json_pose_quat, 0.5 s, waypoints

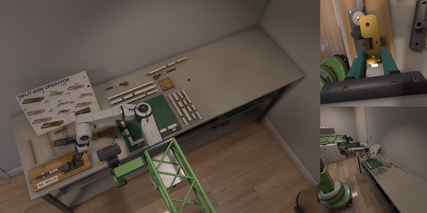R 722 345 949, 0 34 -94, 100 1 0, 36. Base. Camera 33 220 2460, 44 -25 -86, -45 -89 4
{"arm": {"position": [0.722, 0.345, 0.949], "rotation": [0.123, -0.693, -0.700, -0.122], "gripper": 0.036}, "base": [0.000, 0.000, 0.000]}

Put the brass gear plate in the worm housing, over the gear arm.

{"arm": {"position": [0.702, 0.369, 0.933], "rotation": [0.121, -0.690, -0.703, -0.119], "gripper": 0.000}}
